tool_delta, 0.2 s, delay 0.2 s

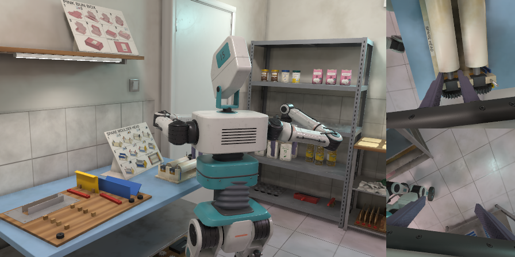R 533 463 1733, 0 100 0, 95 0 32, 128. L 39 557 1869, 0 100 0, -80 0 60, 37. Base. Camera 635, 1 19 98, 100 -3 0

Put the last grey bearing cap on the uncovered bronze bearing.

R500500500 L499500501500500500515
